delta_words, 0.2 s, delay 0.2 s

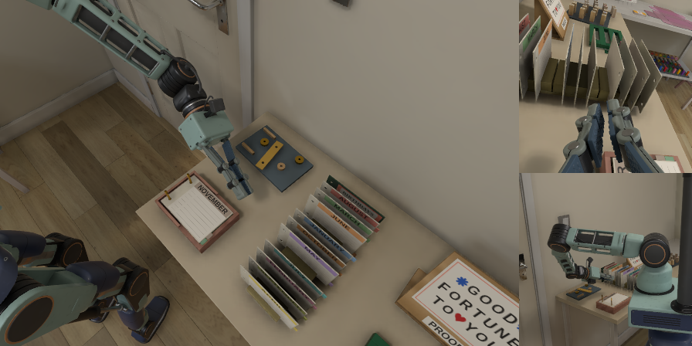R -29 558 296, 51 42 -75, -58 -48 -66, 8. Base. Camera 676, 1 86 52, 100 -2 0

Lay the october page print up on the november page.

R right 49 down 20 near 24 tipaway 13 cw 2 tipright 11 open 1 B500500500
